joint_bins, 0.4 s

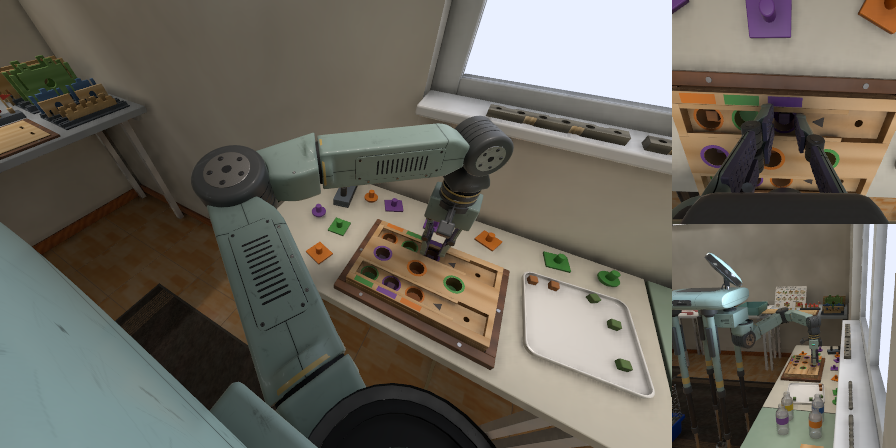R joints -67 101 81 117 77 93 125, 649 56 55, 1 0 -100, 8 -100 0, 25. Torso joints 586. Base. Camera 223 43 515, 58 37 -73, 54 -84 0

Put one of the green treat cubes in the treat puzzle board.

147 136 122 128 116 131 104 52 128 128 128 128
